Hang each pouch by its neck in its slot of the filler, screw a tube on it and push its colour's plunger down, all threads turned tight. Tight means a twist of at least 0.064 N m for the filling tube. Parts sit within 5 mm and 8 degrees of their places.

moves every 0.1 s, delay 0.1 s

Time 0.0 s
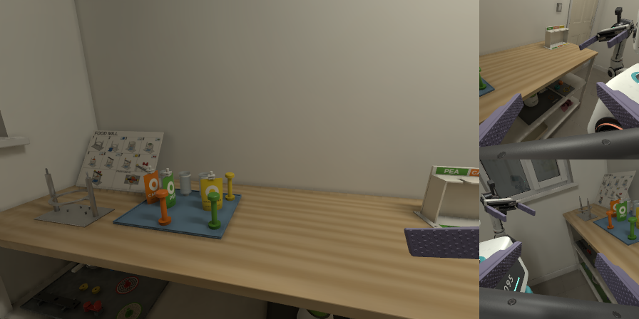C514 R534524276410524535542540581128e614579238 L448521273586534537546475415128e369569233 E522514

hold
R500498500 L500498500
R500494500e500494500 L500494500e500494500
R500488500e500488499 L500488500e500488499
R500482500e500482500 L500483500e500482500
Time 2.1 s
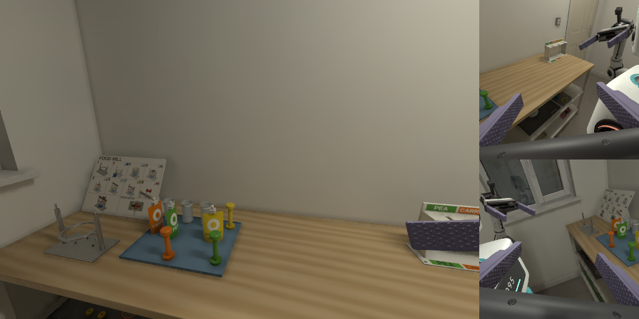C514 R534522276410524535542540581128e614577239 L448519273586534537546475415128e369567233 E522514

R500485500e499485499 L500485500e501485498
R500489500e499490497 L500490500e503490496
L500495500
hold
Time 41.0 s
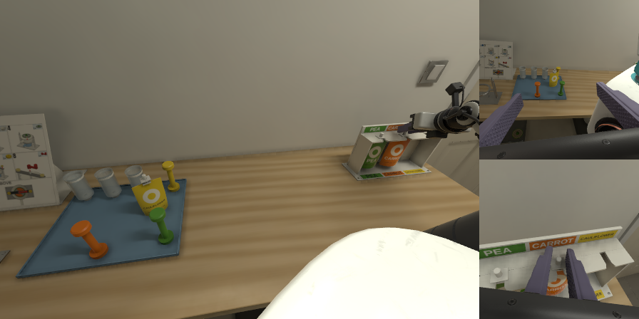C536 R655583411518557580598501478023e623553284 L437512200502534594597475507128e441560111 E457536

R494486491
R487484490499499500500
R478485489499499500504
R467489490500499500500e503499486
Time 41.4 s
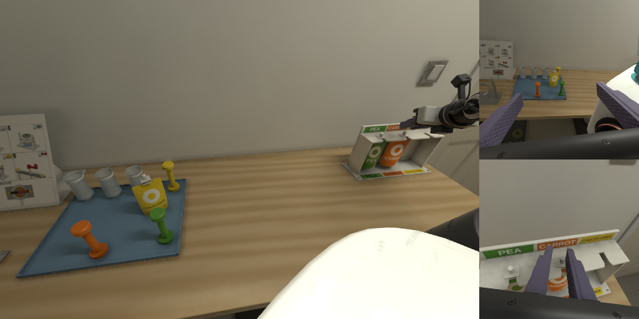C536 R649577406517557580598500479023e624551279 L437512200502534594597476507128e441560111 E457536

R459493491500498500500e502502488
R453498493500498500500e501502490
R449501494500498500500e500502496
R446502494500497500500
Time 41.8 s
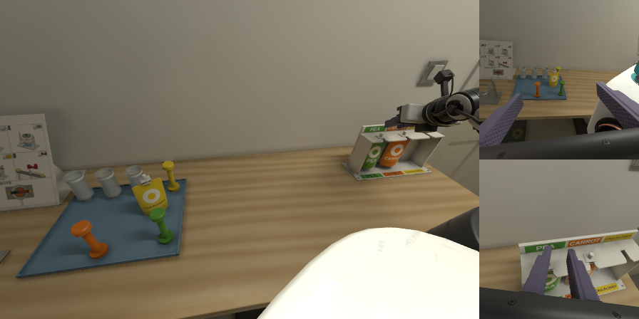C536 R629575403516557581598500481027e625552275 L437513200502534594597476507128e441560111 E457536

R446502494499497500500
R447502494499497500500
R446501494e498501511
R446501494500498501500e497502514
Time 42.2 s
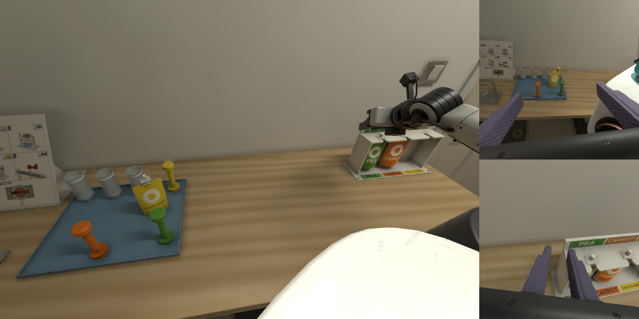C536 R605576400513557581599499484027e624552277 L437513200502534594597476507128e441560111 E457536

R447501494499497501500e497500516
R447502494499497500500
R446502494500497500500
R446502494
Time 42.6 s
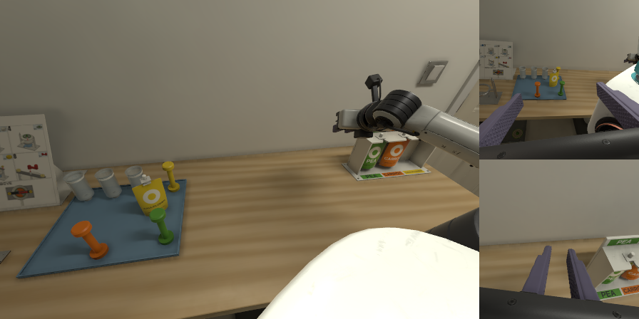C536 R582576398510557581599499488027e623551286 L437513200502534594597476507128e441560111 E457536

R447501494499498500500
R447501494499497500500
R446502494e484494537
R447502493499498501500
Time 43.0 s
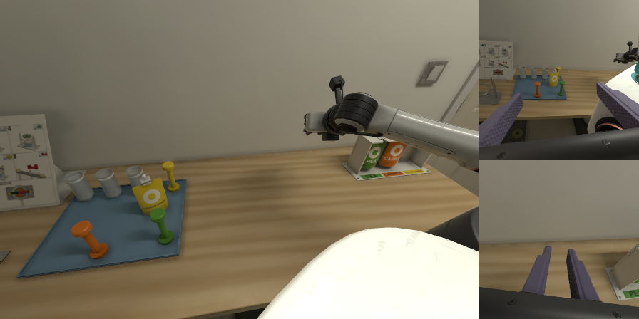C536 R558577395507558581600499491027e617547302 L437513200502534594597476507128e441560111 E457536

R447501491499497500500
R449502487500497500500
R450501484500498500500
R451501481499498500500
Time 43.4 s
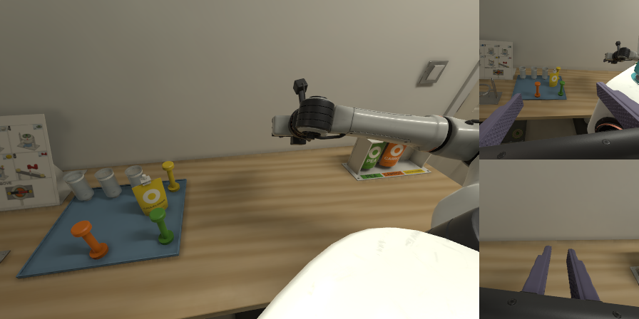C536 R535577390505558581600500495027e605541318 L437513200502534594597476507128e441560111 E457536

R451501478499497500500
R452501476500497500500
R453501474500498500500e457486529
R453501474500498500500
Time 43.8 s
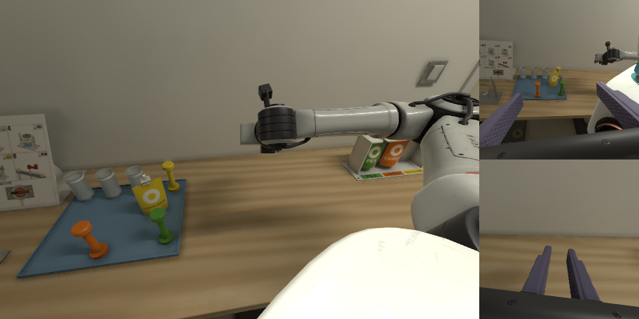C536 R514578379502558581600500498027e587536332 L437512200502534594597476507128e441560111 E457536

R453501475500498500500
R453502474499498500500
R453501474499497500500
R453501474499497500500e443487508
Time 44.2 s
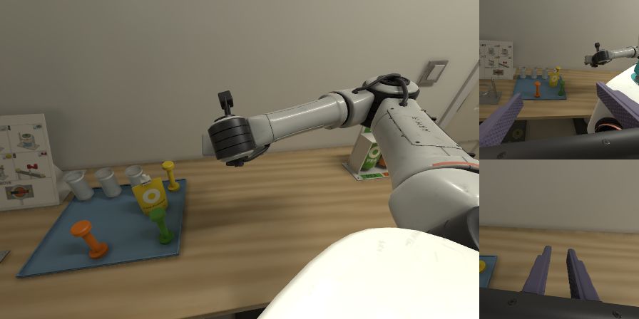C536 R493578368499559581600499502027e563532341 L437512200502534594597476507128e441560111 E457536

R453502474499498501500e442477502
R453501474500498501500e442471495
R453501473500497500500e442469488
R453501473499497500500e445469482
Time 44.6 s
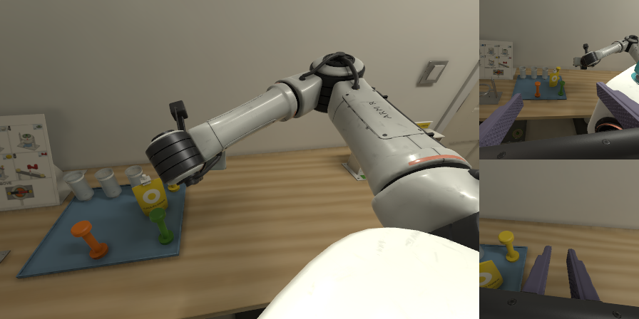C536 R472579357497559581600499505027e537520340 L437512200502534594597476507128e441560111 E457536

R453500474499497500500e448477479
R453501474e451491480
R454502474499497500500e455494478
R457504476e460493476
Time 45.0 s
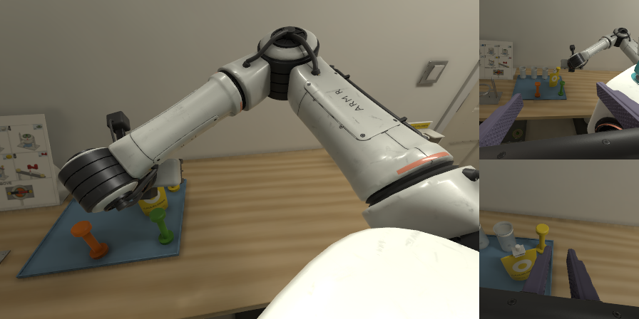C536 R452580345494560580600499508027e515514330 L437513200502534594597476507128e441560111 E457536

R462505479500497501500e466499478
R471506483
R480507488
R488506494
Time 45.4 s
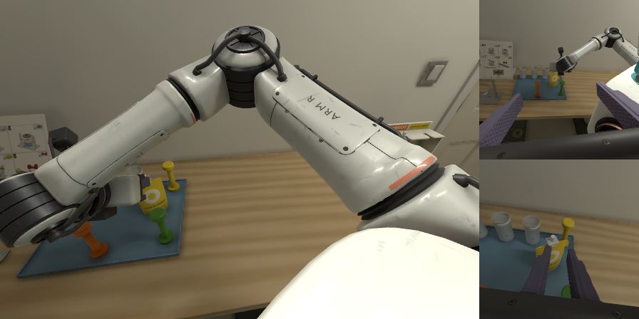C536 R438582338493559580600499510027e502515322 L437513200502534594597476507128e441560111 E457536

R494505497
R498503500500499500500
R500501500
hold
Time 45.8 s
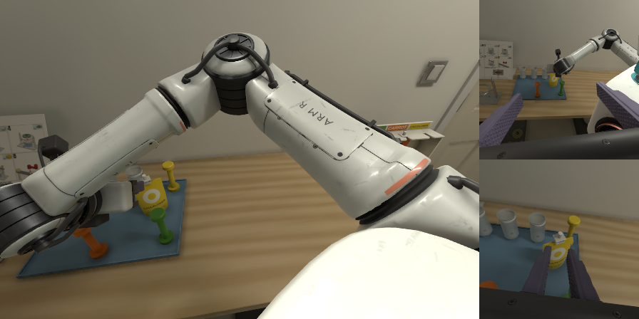C536 R437583337492560580599499511027e501516322 L437513200502534594597475507128e441560111 E457536

hold
hold
Re502511506
Re503523511
Re502529511
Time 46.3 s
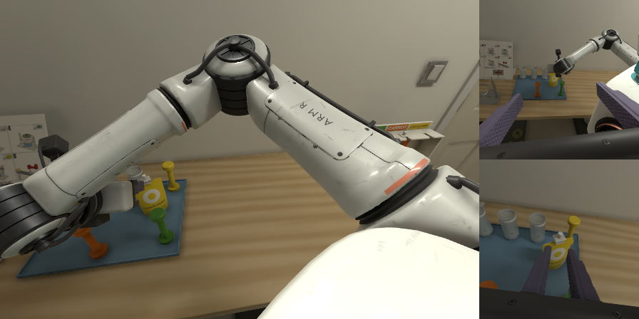C536 R437583337492560580599500511027e502521324 L437512200502534594597475507128e441560111 E457536

Re502528509
Re502525507
hold
hold
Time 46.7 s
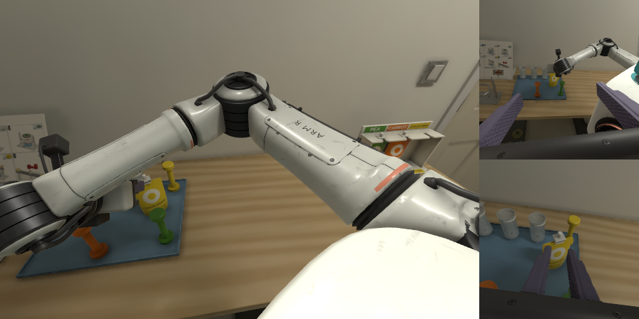C536 R437584337492560580599500511027e502531327 L437513200502534594597475507128e441560111 E457536

hold
R499501504
R498503509e504495502
R498505517e505486501
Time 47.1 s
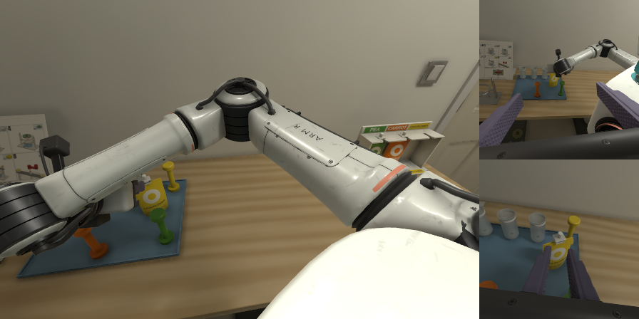C536 R437584339492560580599500511027e503530327 L437513200502534594597475507128e441560111 E457536

R497506524e506484501
R496508528500500501500e508492504
R496509528
R497507524
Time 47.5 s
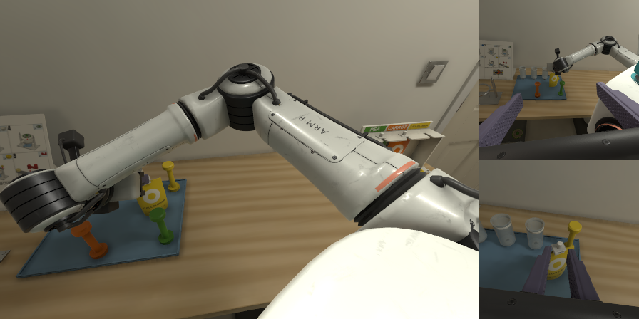C536 R435587349491559580599500511027e506526329 L437512200502534594597475507128e441560111 E457536

R498505518
R499503511
R499502506
hold
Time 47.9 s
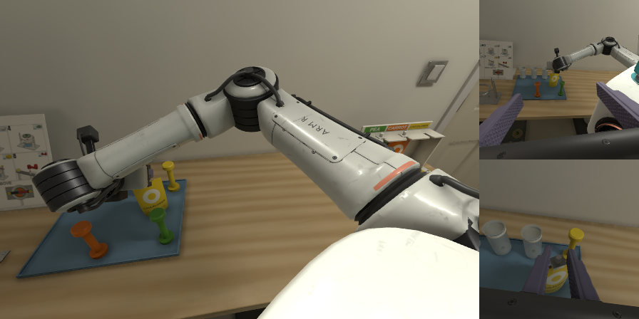C536 R434589356491559580599500511027e507527330 L437512200502534594597475507128e441560111 E457536

hold
R500500500500500500497
hold
hold
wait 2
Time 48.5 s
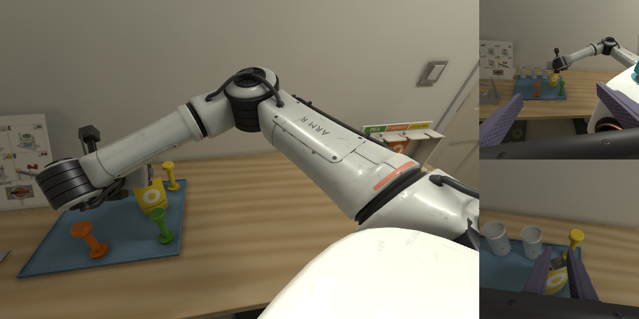C536 R434589357491559580599500511024e507528330 L437512200502534594597475507128e441560111 E457536

R500500500500500500497
hold
R500500500500500500497
hold
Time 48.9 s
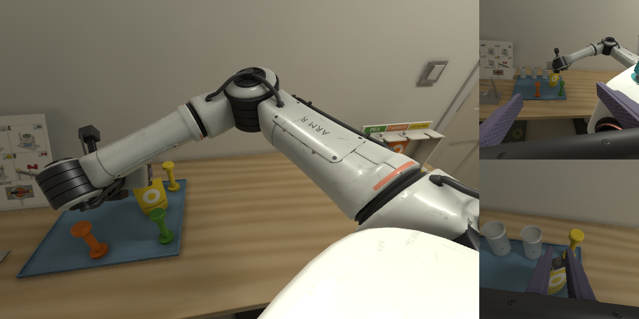C536 R434589357491559580599500511018e507528330 L437512200502534594597475507128e441560111 E457536

R500500500500500500497
hold
R500500500500500500497
hold
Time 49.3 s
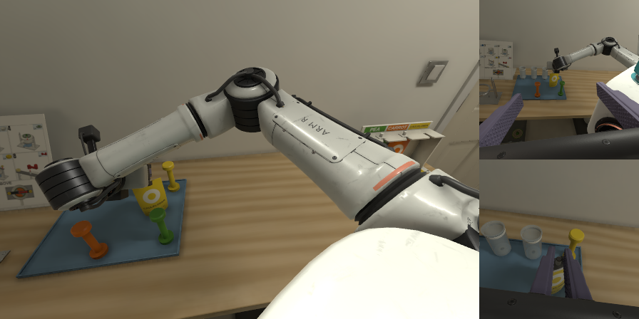C536 R434589357491559580599500511012e507528330 L437512200502534594597475507128e441560111 E457536

R500500500500500500497
hold
R500500500500500500497
hold
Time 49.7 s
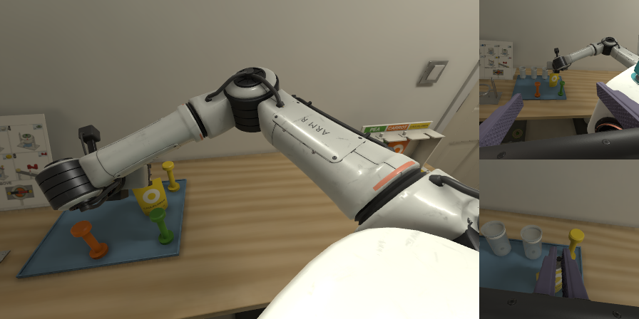C536 R434589357491559580599500511008e507528330 L437512200502534594597475507128e441560111 E457536

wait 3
R500497500
R502494500
R507490501
R514487503500501500500
